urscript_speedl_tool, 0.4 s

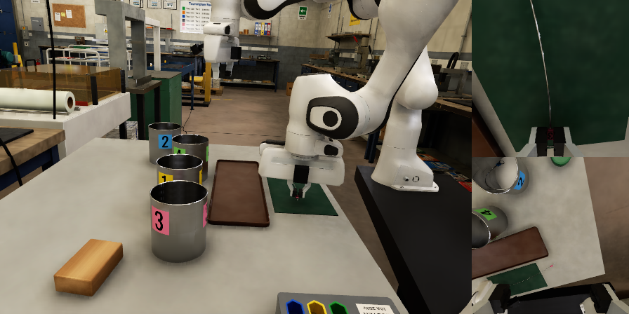R -37 85 1046, 0 100 0, 34 0 94, 80. L 172 333 730, 0 100 0, 98 0 -18, 6. Camera 364, 2 32 95, 100 -6 0

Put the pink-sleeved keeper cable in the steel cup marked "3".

speedl(in_tool([0.000, 0.000, 0.000, 0.00, 0.00, 0.00]), a=5) # right
rq_move(0) # right
speedl(in_tool([-0.031, -0.021, -0.177, 0.00, 0.00, 0.00]), a=5) # left
rq_move(255) # left
